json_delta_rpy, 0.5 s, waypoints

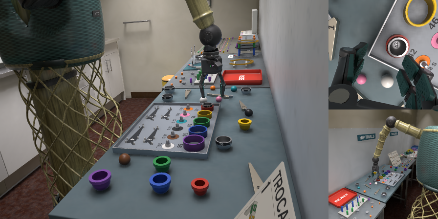R 722 -44 79, 0 0 -100, -97 -25 0, 66. Base. Camera 919 -1125 431, -34 87 -35, 94 33 -9

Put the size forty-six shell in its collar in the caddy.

{"arm": {"position": {"x": 94.9, "y": 165.9, "z": 2.1}, "rotation": {"roll": -0.3, "pitch": 0.3, "yaw": 0.0}}, "base": {"forward": 0.2, "left": 0.0, "turn_left": 0.0}}
